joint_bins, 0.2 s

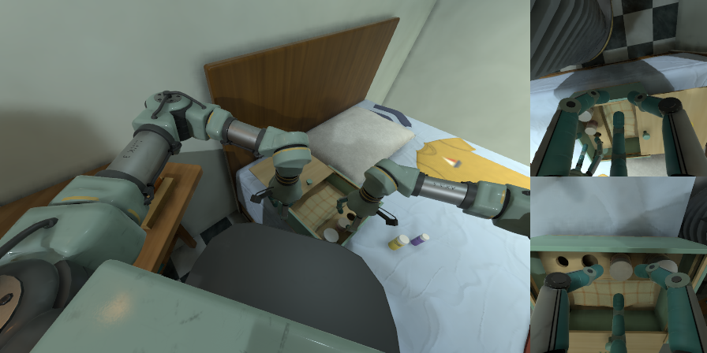R joints 80 41 -103 106 -129 86 108, 463 -196 624, 1 2 -100, -43 90 1, 52, tips 0 -34 147, 29 17 146, -30 17 146. L joints 88 21 -97 119 -127 101 141, 387 42 719, 0 0 -100, 28 96 0, 30, tips 0 23 147, 20 -12 147, -20 -11 147. Torso joints 180. Base. Camera 100 20 1211, 62 17 -77, 26 -96 0

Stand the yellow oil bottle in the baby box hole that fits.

137 137 121 124 139 123 74 93 128 128 128 128 128 128 128 128 128 128 128 128 128 128 128 128 55 128 128 128 128 128 128 128 128 128 128 128 128 128
